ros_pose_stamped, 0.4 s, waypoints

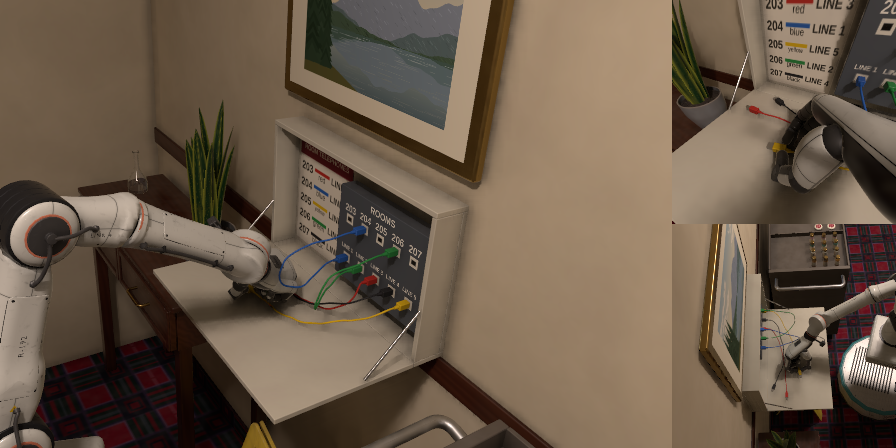R 503 432 4, -26 48 -84, 88 48 0, 4, tips 24 47 155, 26 83 157, 9 62 105, -14 57 94, -30 55 85. Base. Camera 298 -845 821, 27 86 -44, 96 -26 7
pose: {position: {x: 0.5030, y: 0.4325, z: 0.0042}, orientation: {x: -0.491, y: -0.824, z: -0.146, w: 0.244}}
gripper: {position: 0.0043}
thumb: {thumb_x: 0.0244, thumb_y: 0.0467, thumb_z: 0.1546}
index: {index_x: 0.0256, index_y: 0.0831, index_z: 0.1567}
middle: {middle_x: 0.0088, middle_y: 0.0616, middle_z: 0.1051}
ring: {ring_x: -0.0139, ring_y: 0.0567, ring_z: 0.0937}
little: {little_x: -0.0304, little_y: 0.0551, little_z: 0.0847}
base: {forward: 0.0000, left: 0.0000, turn_left: 0.000}

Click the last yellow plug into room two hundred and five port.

pose: {position: {x: 0.5030, y: 0.4330, z: 0.0166}, orientation: {x: -0.505, y: -0.815, z: -0.149, w: 0.241}}
gripper: {position: 0.0011}
thumb: {thumb_x: 0.0248, thumb_y: 0.0503, thumb_z: 0.1534}
index: {index_x: 0.0262, index_y: 0.0776, index_z: 0.1551}
middle: {middle_x: 0.0088, middle_y: 0.0617, middle_z: 0.1042}
ring: {ring_x: -0.0139, ring_y: 0.0572, ring_z: 0.0927}
little: {little_x: -0.0298, little_y: 0.0552, little_z: 0.0841}
base: {forward: 0.0002, left: 0.0001, turn_left: 0.000}
